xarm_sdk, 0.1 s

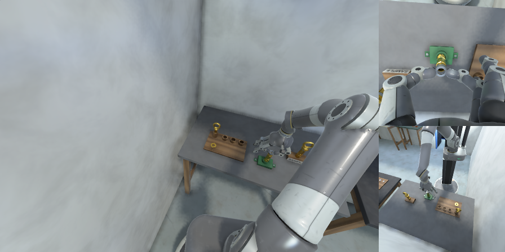R 593 -255 125, 0 0 -100, 25 97 0, 21, tips 0 -25 158, 30 95 176, 0 19 160, -30 95 176. Base. Camera 19 167 906, 68 9 -73, 13 -99 0
arm.set_servo_cartesian([593.3, -255.0, 125.4, -179.9, 0.2, 165.4])
arm.set_gripper_position(117)
arm.move_thumb(0.0, -25.0, 158.1)
arm.move_index(30.3, 94.6, 176.3)
arm.move_middle(0.0, 19.4, 160.3)
arm.move_ring(-30.3, 94.9, 176.1)
base.move(0.0, 0.0, 0.0)

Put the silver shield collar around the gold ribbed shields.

arm.set_servo_cartesian([593.4, -255.1, 120.3, -179.9, 0.2, 165.4])
arm.set_gripper_position(35)
arm.move_thumb(0.0, -21.0, 156.2)
arm.move_index(30.3, 94.5, 176.3)
arm.move_middle(0.0, 14.0, 158.0)
arm.move_ring(-30.3, 95.1, 176.0)
base.move(0.2, 0.0, 0.0)
